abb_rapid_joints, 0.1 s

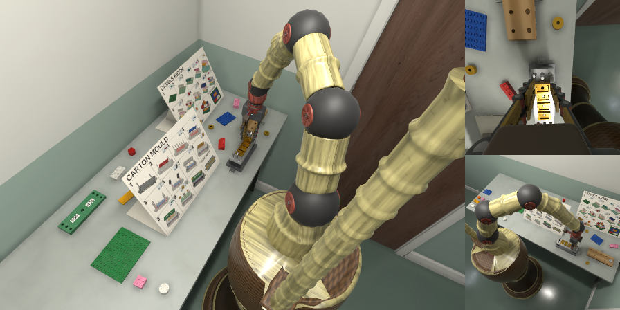R joints 45 22 40 86 -1 32 36, 422 -399 98, -1 0 -100, -99 -16 1, 35. Torso joints 299. Base. Camera 41 442 993, 31 -58 -75, -81 -58 11
MoveAbsJ [45.4,22.2,39.8,86.0,-0.9,32.3,36.1], vmax, fine, tool0;
g_MoveTo 35.4;
Set_torso [299.1];
Set_base [0.0,0.0,0.0];

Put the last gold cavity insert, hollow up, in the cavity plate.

MoveAbsJ [45.4,22.4,39.9,85.9,-0.9,32.0,36.0], vmax, fine, tool0;
g_MoveTo 0.8;
Set_base [0.0,0.1,0.0];
